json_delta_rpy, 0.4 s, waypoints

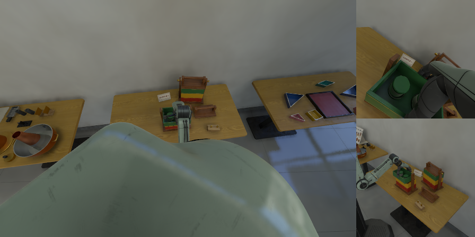R 383 346 965, -3 0 -100, 65 76 -2, 115, tips 19 -16 146, 27 130 146, 5 129 149, -16 129 145. Head 43 63. Camera 77 44 1728, 34 31 -89, 68 -73 0

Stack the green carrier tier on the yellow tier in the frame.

{"arm": {"position": {"x": 22.3, "y": 25.9, "z": -16.0}, "rotation": {"roll": 0.3, "pitch": -0.3, "yaw": -0.1}, "grip": 0.96, "thumb": {"thumb_x": -4.0, "thumb_y": 21.0, "thumb_z": 3.0}, "index": {"index_x": -0.1, "index_y": -18.1, "index_z": 4.7}, "middle": {"middle_x": 0.9, "middle_y": -14.8, "middle_z": 1.8}, "ring": {"ring_x": 0.5, "ring_y": -11.7, "ring_z": 2.8}}}
